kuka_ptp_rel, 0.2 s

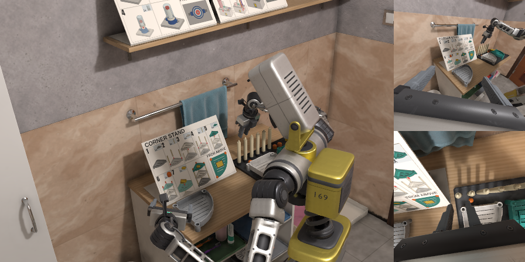R joints 42 67 -29 108 -117 95 44, 461 -396 193, 31 -10 -94, -30 -95 0, 28. L joints -19 50 44 116 -56 76 -64, 356 320 294, 48 -84 -24, -88 -45 -17, 110. Torso joints 410. Base. Camera -364 1192 1171, 50 -73 -47, -84 -54 -6

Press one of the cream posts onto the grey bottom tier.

R: PTP_REL {A1 -1.95, A2 -1.04, A3 -1.25, A4 -1.93, A5 -2.15, A6 -3.24, A7 -0.64}
L: PTP_REL {A1 -0.03, A2 -0.04, A3 0.07, A4 0.02, A5 0.02, A6 0.04, A7 -0.01}
